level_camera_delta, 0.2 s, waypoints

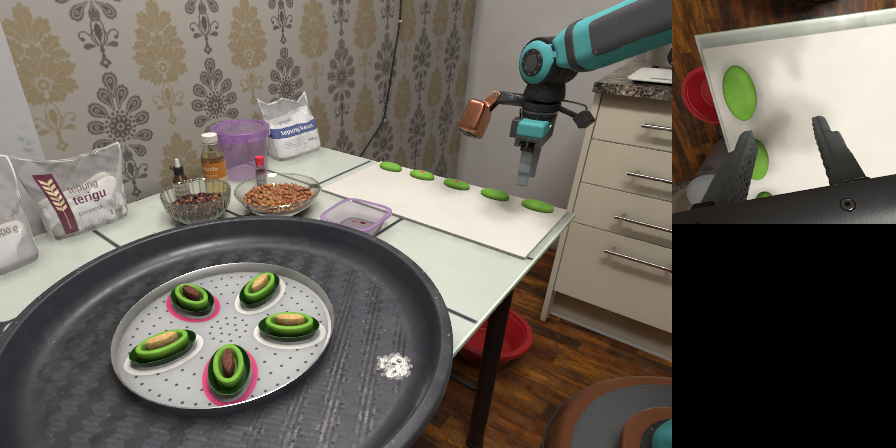R 386 353 876, -1 100 0, -57 -1 -82, 50. Camera 449, -1 46 89, 100 2 0

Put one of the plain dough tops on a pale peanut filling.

R548532525500512499500
